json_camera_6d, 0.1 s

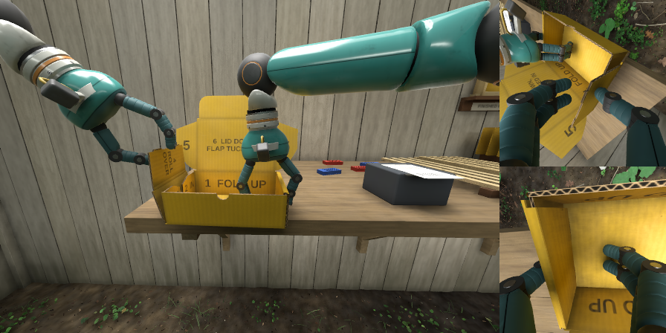R 43 70 351, 12 96 26, -99 10 10, 55, tips 0 -38 146, 12 34 146, -12 35 146. L -165 -30 304, 65 62 45, -70 72 1, 30, tips 0 24 146, 12 -22 146, -12 -22 146. Base. Head 3 14. Camera 174, 0 -97 -24
{"right": {"position": [0.043, 0.070, 0.351], "rotation": [-0.067, 0.272, -0.960, -0.991, 0.097, 0.096], "gripper": 0.055, "thumb": [0.000, -0.038, 0.146], "index": [0.012, 0.034, 0.146], "middle": [-0.012, 0.035, 0.146]}, "left": {"position": [-0.165, -0.030, 0.304], "rotation": [0.313, 0.316, -0.895, -0.696, 0.718, 0.010], "gripper": 0.030, "thumb": [0.000, 0.024, 0.146], "index": [0.012, -0.022, 0.146], "middle": [-0.012, -0.022, 0.146]}, "base": [0.000, 0.000, 0.000], "head": [0.054, 0.240]}

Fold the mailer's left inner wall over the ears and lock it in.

{"right": {"position": [0.044, 0.082, 0.353], "rotation": [-0.065, 0.270, -0.961, -0.987, 0.126, 0.102], "gripper": 0.066, "thumb": [0.000, -0.039, 0.146], "index": [0.012, 0.047, 0.149], "middle": [-0.012, 0.045, 0.148]}, "left": {"position": [-0.142, -0.034, 0.303], "rotation": [0.314, 0.314, -0.896, -0.693, 0.720, 0.009], "gripper": 0.028, "thumb": [0.000, 0.023, 0.146], "index": [0.012, -0.023, 0.146], "middle": [-0.012, -0.023, 0.147]}, "base": [0.000, 0.000, 0.000], "head": [0.054, 0.240]}
